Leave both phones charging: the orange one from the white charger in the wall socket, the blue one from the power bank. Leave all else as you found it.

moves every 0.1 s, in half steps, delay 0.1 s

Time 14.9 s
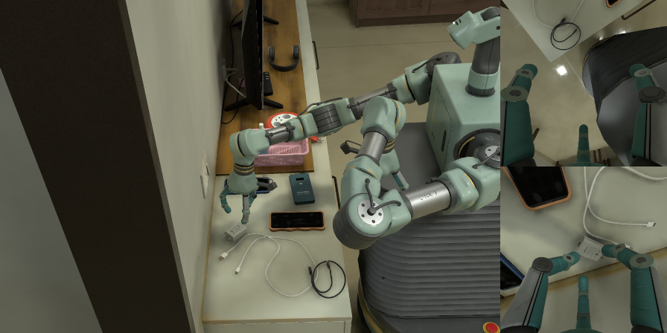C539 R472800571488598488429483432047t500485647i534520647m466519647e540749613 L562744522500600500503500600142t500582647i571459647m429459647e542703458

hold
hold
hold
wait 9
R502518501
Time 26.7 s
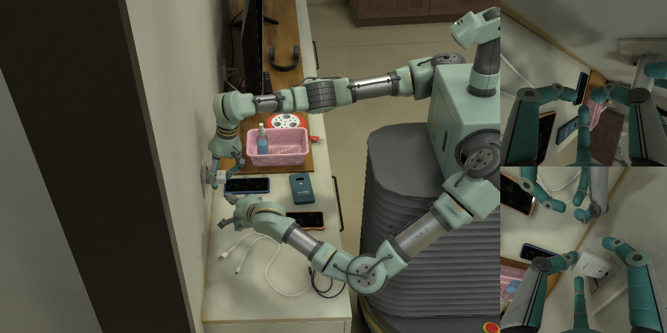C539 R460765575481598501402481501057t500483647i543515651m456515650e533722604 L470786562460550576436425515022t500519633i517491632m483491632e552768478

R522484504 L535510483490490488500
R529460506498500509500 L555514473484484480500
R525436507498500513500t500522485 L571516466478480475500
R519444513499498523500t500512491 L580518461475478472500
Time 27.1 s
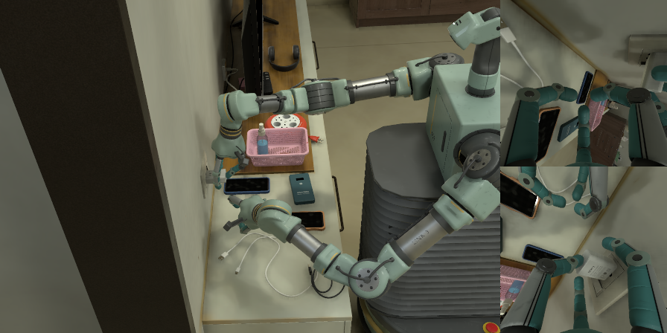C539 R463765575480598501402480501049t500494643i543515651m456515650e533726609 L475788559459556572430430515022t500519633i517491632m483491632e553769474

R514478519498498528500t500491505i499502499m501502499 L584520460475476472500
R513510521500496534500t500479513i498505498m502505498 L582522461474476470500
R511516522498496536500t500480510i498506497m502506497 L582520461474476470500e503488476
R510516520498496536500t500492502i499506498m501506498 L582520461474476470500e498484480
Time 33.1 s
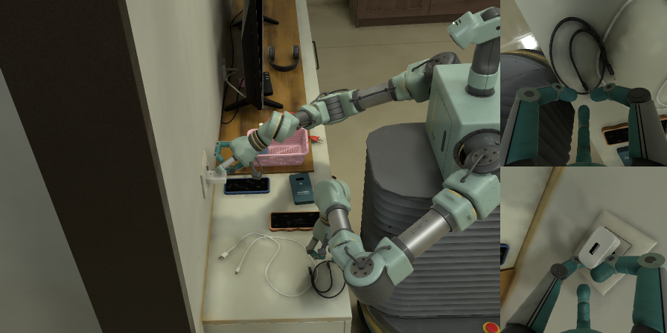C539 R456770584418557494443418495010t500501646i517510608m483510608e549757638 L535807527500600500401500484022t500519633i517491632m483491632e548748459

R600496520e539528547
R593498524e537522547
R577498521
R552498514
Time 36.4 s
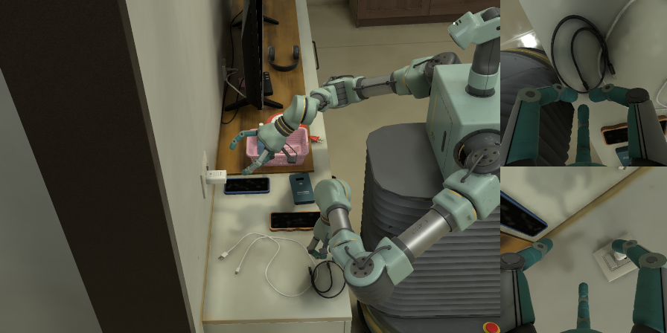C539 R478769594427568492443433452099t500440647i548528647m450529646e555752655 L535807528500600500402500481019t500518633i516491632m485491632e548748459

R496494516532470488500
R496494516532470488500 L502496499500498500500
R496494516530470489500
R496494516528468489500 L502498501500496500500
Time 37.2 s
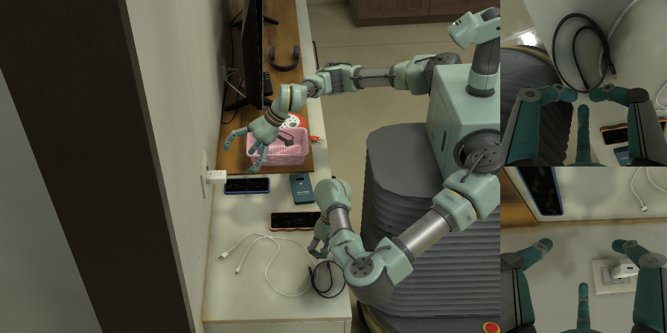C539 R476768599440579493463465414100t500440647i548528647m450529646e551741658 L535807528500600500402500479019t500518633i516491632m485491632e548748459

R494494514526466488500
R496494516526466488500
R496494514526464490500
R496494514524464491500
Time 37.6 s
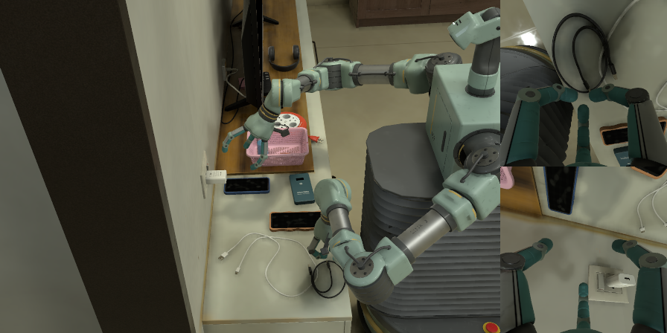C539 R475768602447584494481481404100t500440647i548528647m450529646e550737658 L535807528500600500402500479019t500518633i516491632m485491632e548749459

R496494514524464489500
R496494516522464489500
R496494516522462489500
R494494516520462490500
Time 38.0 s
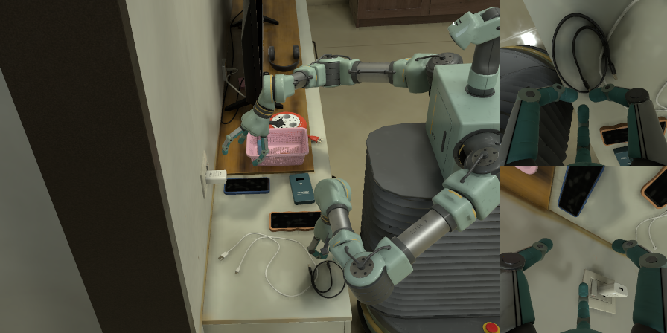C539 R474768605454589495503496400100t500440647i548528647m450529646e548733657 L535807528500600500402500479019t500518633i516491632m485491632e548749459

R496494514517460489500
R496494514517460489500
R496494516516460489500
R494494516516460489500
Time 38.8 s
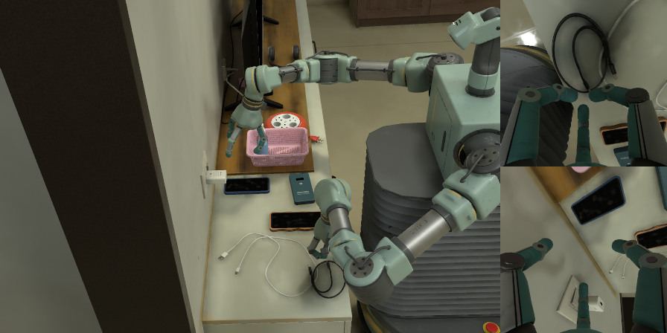C539 R472767610469595496550512415100t500440647i548528647m450529646e545729654 L535807528500600500402500479019t500518633i516491632m485491632e548748459

R496494516514460490500
R496494516513458488500
R496494516511458488500
R494494516509458489500
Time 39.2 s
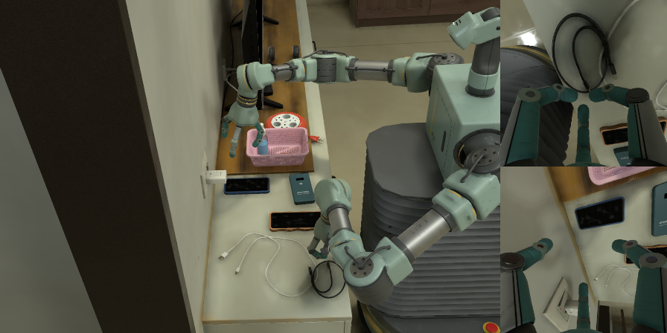C539 R472767613477597497571515431100t500440647i548528647m450529646e544726651 L535807528500600500402500479019t500518633i516491632m485491632e548748459

R494496516507458489500
R496496514507458488500
R496496514507458488500
R496494514507458488500
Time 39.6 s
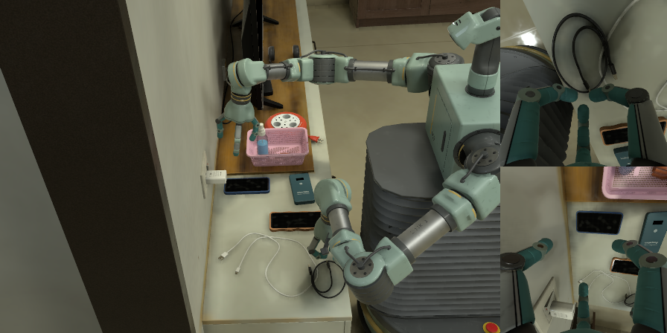C539 R471766616485599497587511453100t500440647i548528647m450529646e542725648 L535807528500600500402500479019t500518633i516491632m485491632e548748459

R496494516507458488500
R496494516507458488500
R496494514507458489500
R498494513505460490500
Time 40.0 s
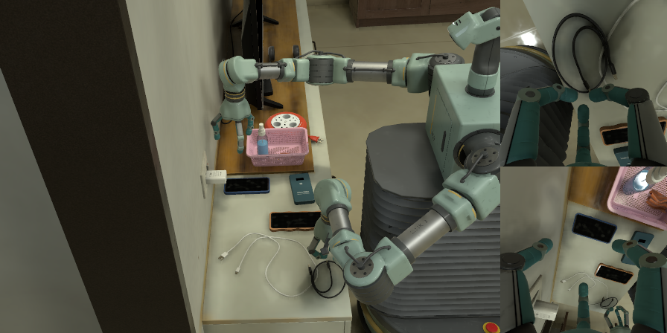C539 R470766619494600498597505477100t500440647i548528647m450529646e539722642 L535807528500600500402500479019t500518633i516491632m485491632e548748459

R499494511504468493500
R500496508504476493500
R502498506503486495500
hold
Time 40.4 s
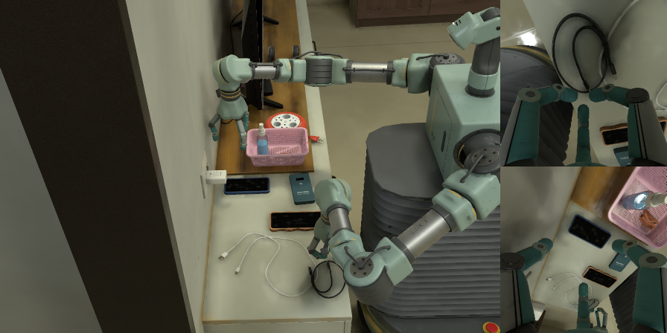C539 R469766621500600500600500496100t500440647i548528647m450529646e537720637 L535807528500600500402500479019t500518633i516491632m485491632e548748459

hold
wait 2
R502496499
R502508499
R502528499
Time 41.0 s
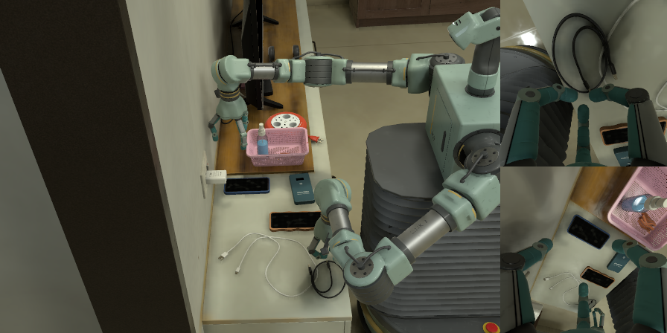C539 R469766621500600500600500498100t500440647i548528647m450529646e537720636 L535807528500600500402500479019t500518633i516491632m485491632e548748459

R504556499
R503580497
R503596497
R504604499
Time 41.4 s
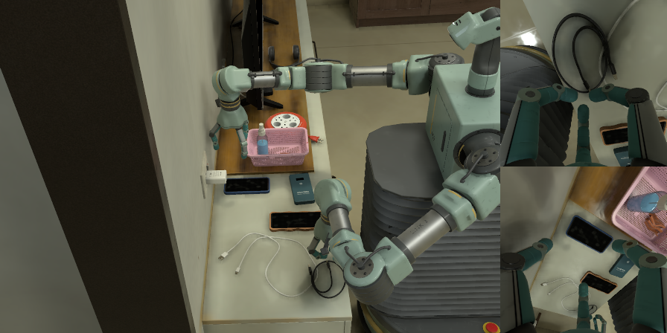C539 R469777621501600500600499498100t500440647i548528647m450529646e537725635 L535807528500600500402500479019t500518633i516491632m485491632e548748459

R504604499
R504600499
R503586497
R504568499
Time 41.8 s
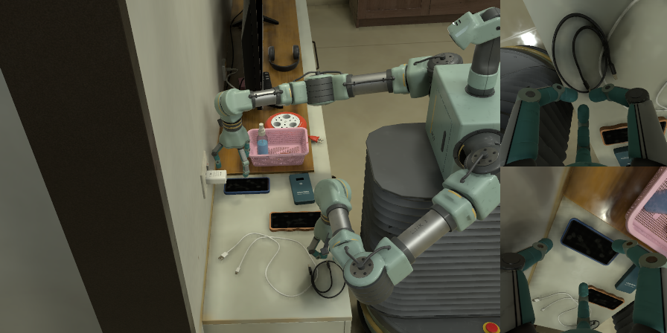C539 R469795620501600500600499498100t500440647i548528647m450529646e538734633 L535807528500600500402500479019t500518633i516491632m485491632e548748459

R504544499
R504522499
R504506499501500502500
hold
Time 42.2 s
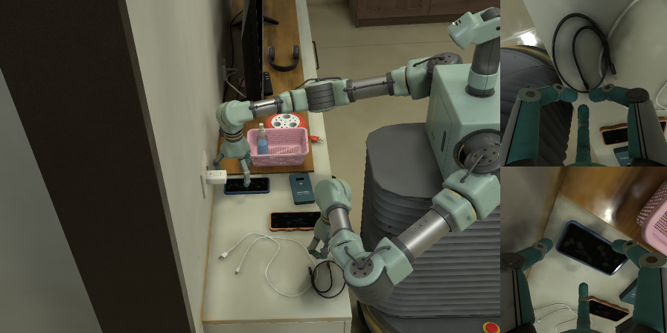C539 R469803620501600500600499498100t500440647i548528647m450529646e538738630 L535807528500600500402500479019t500518633i516491632m485491632e548748459

hold
R504494501
hold
hold
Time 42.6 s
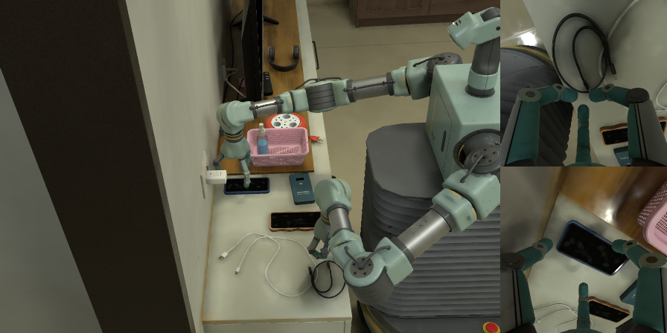C539 R469803620500600500600500498100t500440647i548528647m450529646e539739630 L535807528500600500402500479019t500518633i516491632m485491632e548748459

hold
hold
Re499508484
hold
Re499516477
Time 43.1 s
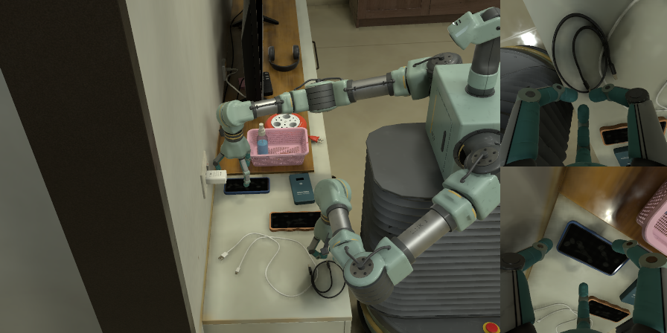C539 R469803620500600500600500498100t500440647i548528647m450529646e539739630 L535807528500600500402500479019t500518633i516491632m485491632e548748459

R502504501 L501504498
R498520501 L504520493
R494536502 L504538486
R496544501 L505546488
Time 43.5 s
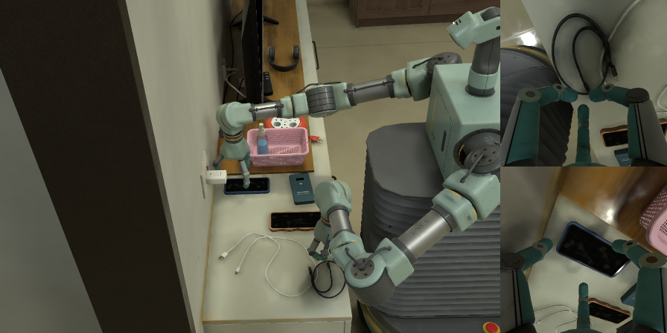C539 R468806620500600500600500498100t500440647i548528647m450529646e539741627 L536810527500600500402500479019t500518633i516491632m485491632e549749459

R502542501e485476438 L502542493
R508534498e493488454 L502532499
R511524495e496498472 L501520504e497504505
R509512495502500501500 L500510508e490494509
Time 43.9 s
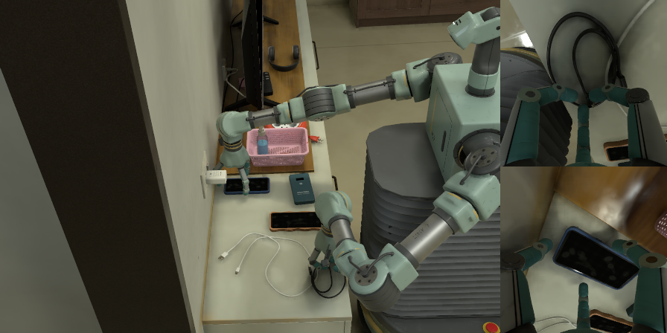C539 R467813620500600500600500498100t500440647i548528647m450529646e536737617 L536817526500600500402500479019t500518633i516491632m485491632e551753458

Re501502496 L499504511e487490512
L498504509
L500504506
L501504502
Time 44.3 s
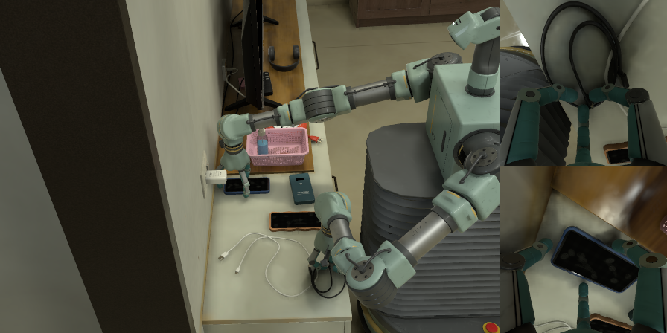C539 R468815620500600501600500498100t500440647i548528647m450529646e536738616 L536819528500600500402500479019t500518633i516491632m485491632e550752459

hold
hold
Lm499500501
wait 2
R509496495e502512506 Lm498500501
Re502510506
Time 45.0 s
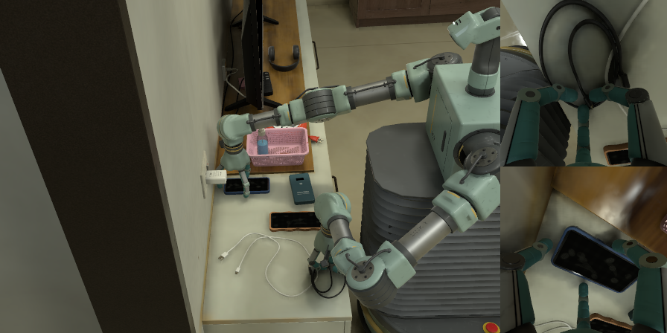C539 R468815620500600501600500498100t500440647i548528647m450529646e536737616 L536819528500600500402500479019t500518633i516491632m485491632e550753460

R508498498498500501500
hold
R506496500 Lm498500502
Re499502498
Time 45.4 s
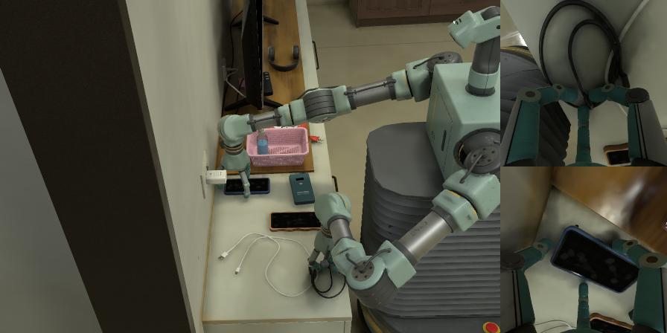C539 R468815619500600500600500498100t500440647i549528647m450529646e537738616 L536819528500600500402500479019t500518633i516491632m485491632e550752460

hold
hold
R508500500e492486481 L500498500
R508504500e493474469 Lm497500502
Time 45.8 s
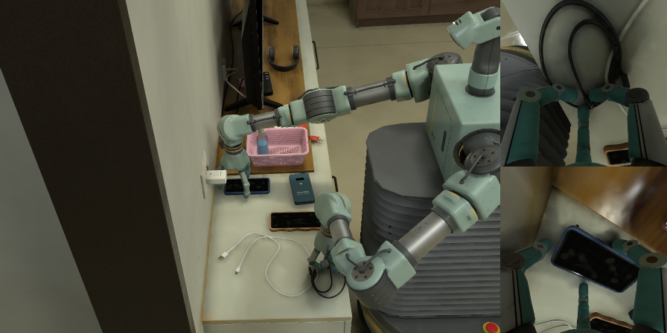C539 R468815619500600500600500498100t500440647i549528647m450529646e536739616 L536819528500600500402500479019t500518633i516491632m485491632e550753460

R510502499e493476469
Re497488484
hold
Rm500502501 L501498502
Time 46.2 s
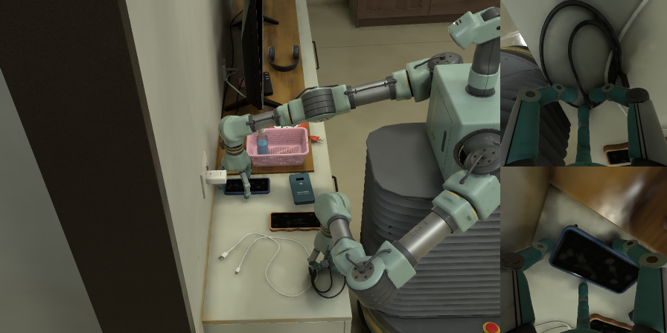C539 R468816619500600500600500498100t500440647i549528646m450528646e535734612 L536819528500600500402500479020t500518633i516491632m485491633e550752460

hold
Rm500503501 Lt500496500i497502500m503502501
Rm500504500 Lt500495500i496502500m504503500
Lt500495500i496502500m505503500
Lt500495500i496502500m505503499
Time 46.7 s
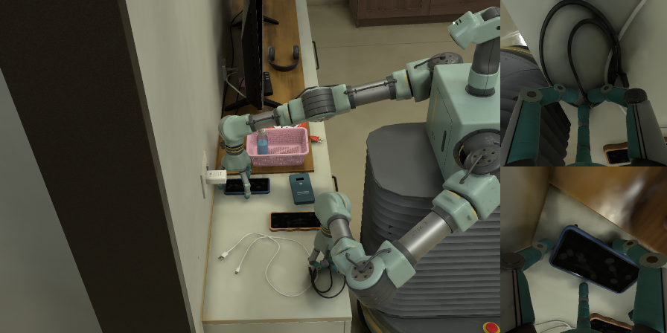C539 R468816619500600500600500498100t500440647i549528646m450530647e535734612 L536819528500600500402500479015t500515633i514492632m486492633e550752460

Rm500501499 Lt500495500i496503500m505503499
Rm500499499 Lt500501500i496503500m501500499
Rm500497499 Li496503499
Ri499500501 Li495503499
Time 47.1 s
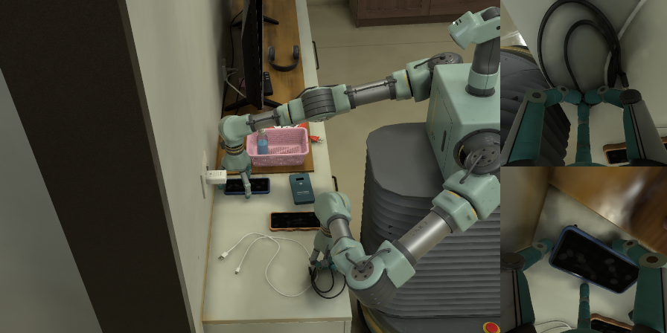C539 R468816619500600500600500498101t500440647i549528646m450531646e535734612 L535819528500600500402500479008t500511634i510494633m489493633e550752460

Rm500499500 Lt500499499i499501499m501501499
Rm500500501 Lt500496498i497502498m504502498
Lt500495497i497502496m505503497
hold
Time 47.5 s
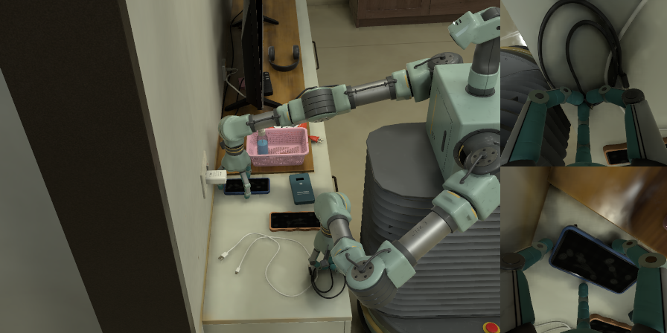C539 R468816619500600501600500498100t500440647i549528647m450529646e535734612 L535819528500600500402500479006t500513633i507495633m490494632e550752460

Li497503497
Ri499501500m500501500
Ri499501499
hold
Ri491496499m510495500
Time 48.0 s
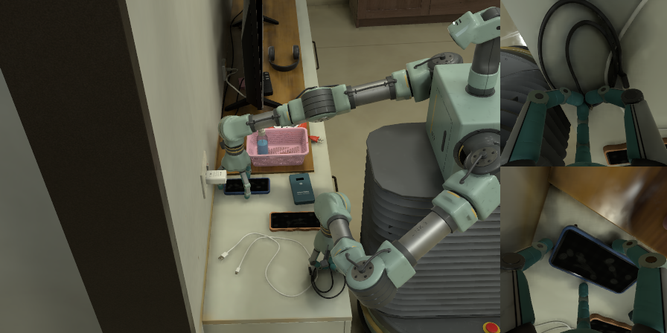C539 R468816619500600500600500498100t500440647i548528647m450529647e535734612 L535819528500600500402500479004t500512632i507495632m492494631e550752460

Ri482490499m521489500
Ri480487499m520489500
Ri481487498
Ri479489497
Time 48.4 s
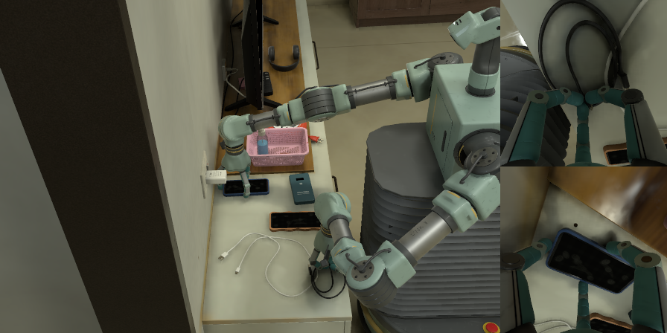C539 R468815619500600500600500498090t500439647i542521647m456524647e535734612 L536819528500600500402500479004t500512632i507495632m492494631e550752460

Rt500503500i479492497m515495499
Rt500505500i480493497
Rt500506500i481494497m516495499
hold
Rt500505501
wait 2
R502490499 L502492499
R500478500 L502486499
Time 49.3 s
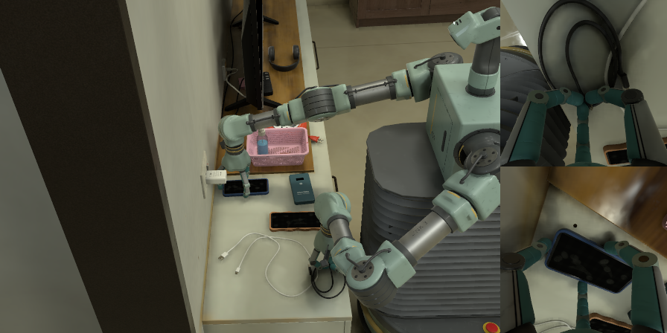C539 R468815619500600500600500498089t500439647i540520647m455524647e535734612 L536819528500600500402500479004t500512632i507495632m492494631e550752460

R498462499500500500500 L502480499
R500458500 L502480499
R504470501 L502484499
R506484500
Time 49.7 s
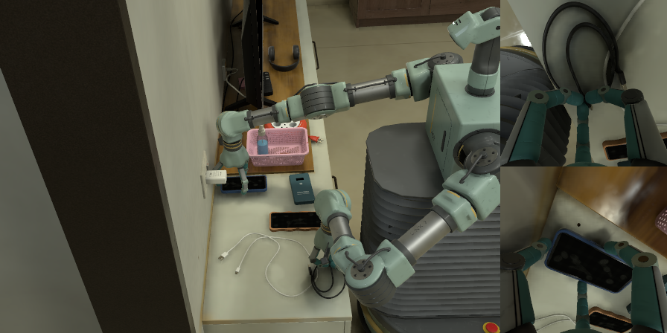C539 R467811619500600500600500498089t500439647i540520647m454523648e534731611 L536816528500600500402500479004t500512632i507495632m492494631e549751460

hold
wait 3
R506492500
R507492502
hold
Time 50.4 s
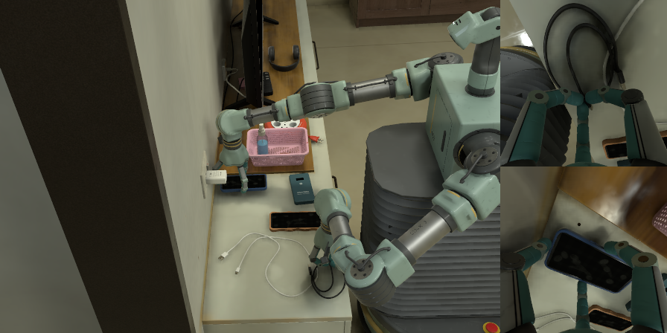C539 R467810619500600500600500498089t500439647i540520647m454523648e534730610 L536816528500600500402500479004t500512632i507495632m492494631e549751459

R509494502
hold
hold
hold
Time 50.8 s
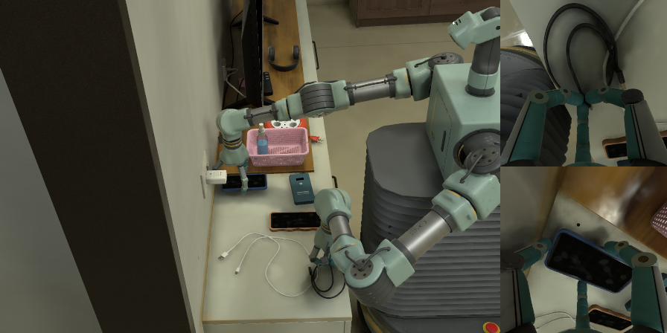C539 R467810620500600500600500498089t500439647i540520647m454523648e534729610 L536816528500600500402500479004t500512632i507495632m492494631e549751459

L501478504502498499500
L501462504504496499500
L501462504
L501478502
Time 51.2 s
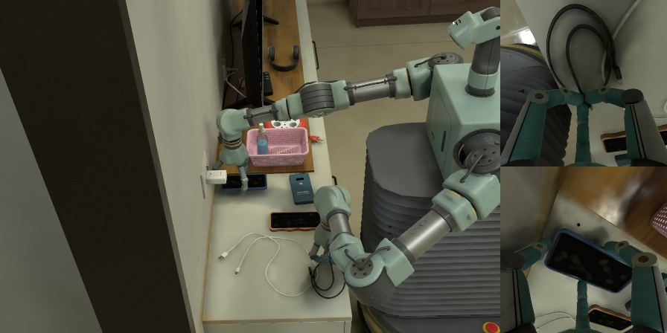C539 R467810619500600500600500498089t500439647i540520647m454523648e534729610 L536812528500600502403501477004t500512632i507495632m492494631e549749459

hold
hold
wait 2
R511494482497502497500
R514492462494502493500e509544524
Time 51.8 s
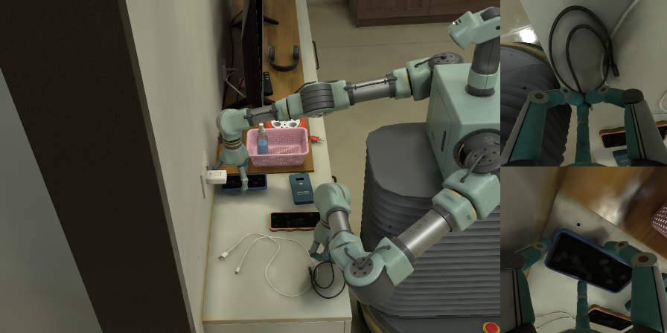C539 R467810619500600500600500498089t500439647i540520647m454523648e534729610 L535811529501600502403501477004t500512632i507495632m492494631e548748459

R519490451493502492500e508550527
R523488451493500490500e508536514
R526484448493500490500e504516493
R529480443493500490500e501516489
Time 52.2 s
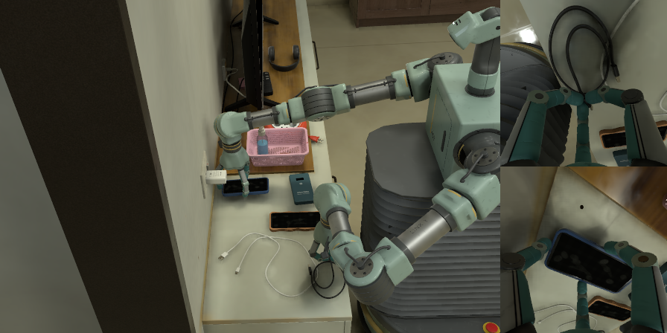C539 R469809612505600497600495497089t500439647i540520647m454523648e535735613 L535811529501600502403501477004t500512632i507495632m492494631e548748459

R533478444495500489500e508532500
R537474449497500490500e511544509
R541470456502498491500e517548514
R543464462505496494500e517546516
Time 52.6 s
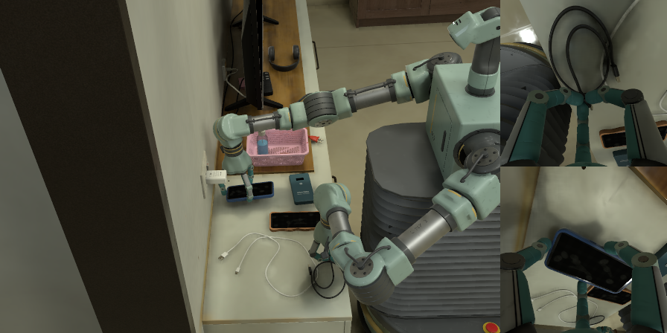C539 R473806603511599493599488497089t500439647i540520647m454523648e537740613 L535811529501600502403501477004t500512632i507495632m492494631e548748459

R548456473509496502500e523556527
R549450483513496509500e524550539
R539460490511496509500e517530535
R522474496
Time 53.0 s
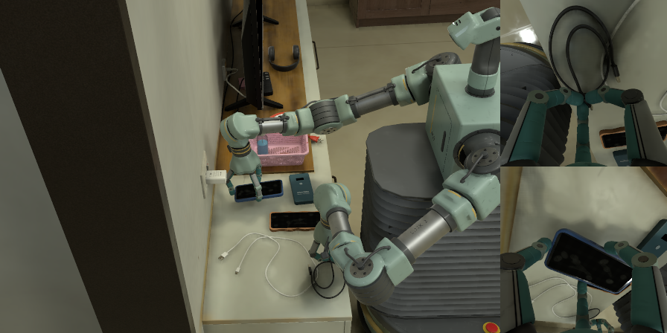C539 R481800597511599498599489499089t500439647i540520647m454523648e541751619 L535811529501600502403501477004t500512632i507495632m492494631e548748459

hold
hold
hold
hold
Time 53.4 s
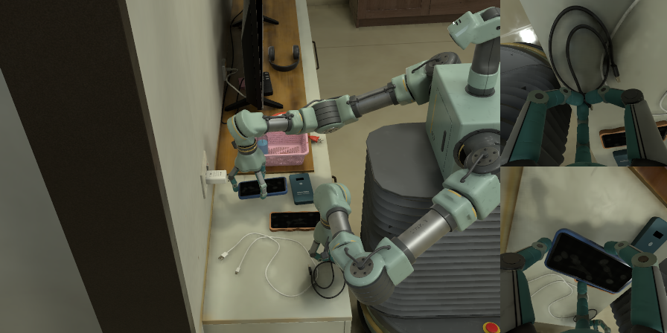C539 R483797597509600501600491499089t500439647i540520647m454523648e542752622 L535811529501600502403501477004t500512632i507495632m492494631e548748459

hold
hold
R498494501
hold
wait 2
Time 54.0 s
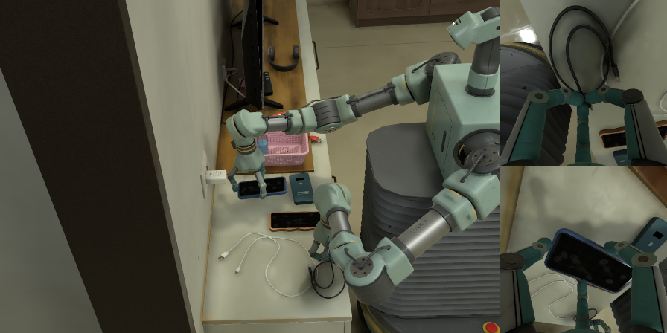C539 R482797597509600501600491500089t500439647i540520647m454523648e542751621 L535811529501600502403501477004t500512632i507495632m492494631e548748459

R504496499
R509492489493502506500 L499496504508494498500
R513486475487502512500 L498494509515488495500
R520482463479504519500 L498492515524482491500
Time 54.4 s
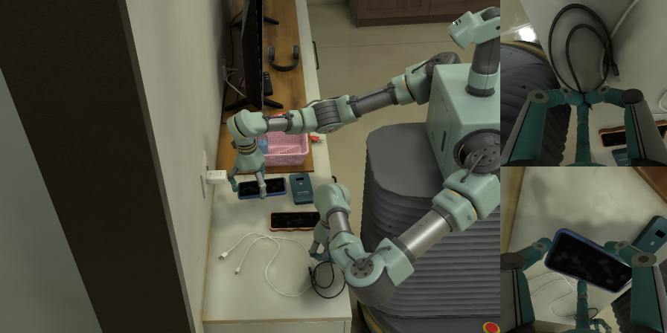C539 R483797596507600499600493499089t500439647i540520647m454523648e542752621 L535810529501600504403502475004t500512632i507495632m492494631e549749459

R524478455475504522500 L498490520530478489500
R529478452472504525500 L496490520533476486500
R529476450472502525500 L496490520535476485500
R529478450470502526500 L494490521536474487500
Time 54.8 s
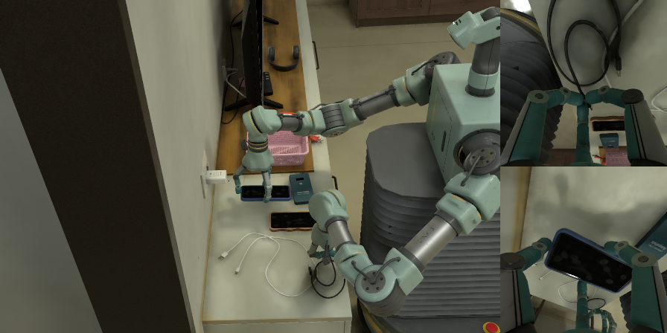C539 R486794587493599485600507497089t500439647i540520647m454523648e547760627 L535809533507597523408515464004t500512632i507495632m492494631e554754455

R527478450470504526500e541560498 L496490522536474487500
R527478450470504526500 L496490522536474487500
R526478448472504525500 L496492522537474485500
R526478448472502525500 L496492520537474485500
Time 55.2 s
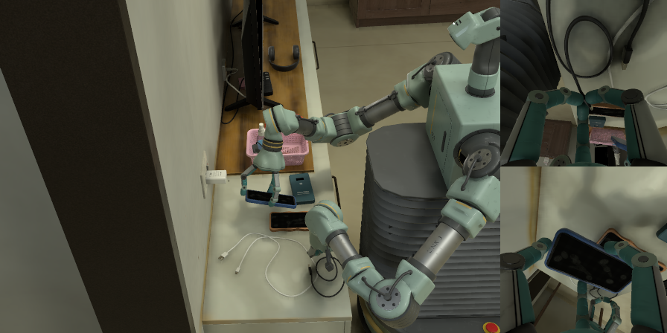C539 R490790578477592468597522493089t500439647i540520647m454523648e555770628 L534808537510589544416531455004t500512632i507495632m492494631e561760451

R526480448473502527500 L496492522536474487500
R526480448471504528500 L496492522536474487500
R527480450470504526500e558558464 L497492524536474487500
R527480450470504526500 L497492524536476487500
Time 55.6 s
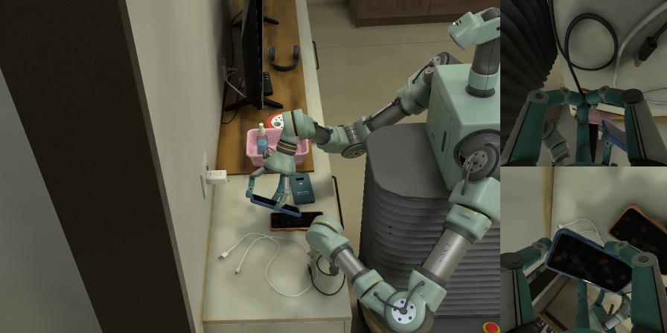C539 R494787568462580454592536486089t500439647i540520647m455523648e563780625 L533806542508576564427549452004t500512632i507495632m492494631e570768449

R525480451472504525500 L497492524535476485500
R523484458477502521500 L492490523533476486500
R517486468482502518500 L486486523530478489500
R511490480488502510500 L477480520519486494500
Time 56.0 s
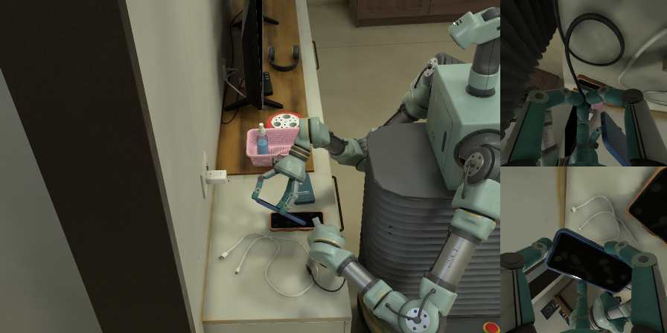C539 R498784559451566443586546478089t500439647i540520647m455523648e574789619 L532805546504560580439565454004t500512632i507495632m492494631e578775450

L469476516
L474480510
hold
L499496502500500500500
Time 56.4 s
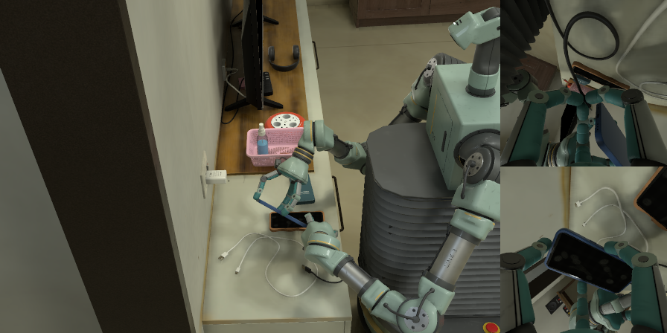C539 R499783557448562441585547475089t500439647i540520647m455523648e577792617 L527801549501555583442569455004t500512632i507495632m492494631e578777453

R502496501
hold
hold
hold
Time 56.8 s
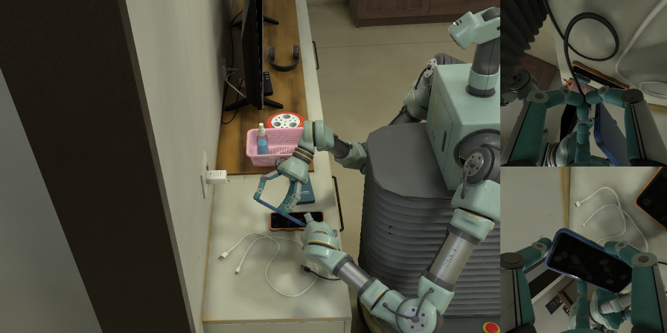C539 R499783557448562441585547475089t500439647i540520647m455523648e577792617 L527801549501555583442569455004t500512632i507495632m492494631e577777453

R501498502 L502498501
hold
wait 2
L499496502498500499500t500495497i495504496m504504497
L494494502495498497500t500491495i490507492m509507493
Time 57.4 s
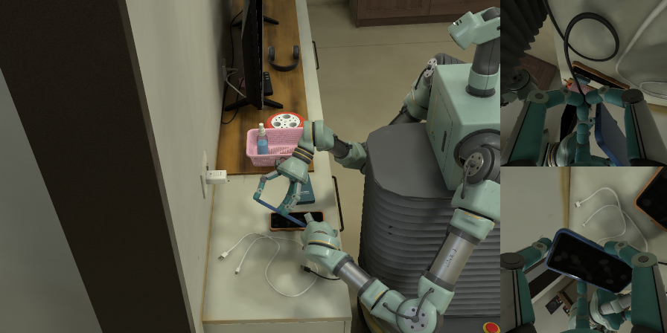C539 R499783557448562441585547475089t500439647i540520647m455523648e577792617 L527801549501555583442569455004t500512632i507495632m492494631e578777453

R501496502 L490490503494498495500t500487491i485510487m514510488
L490490503494498495500i486510487m514510488
L494492502t500486491i485510487
hold
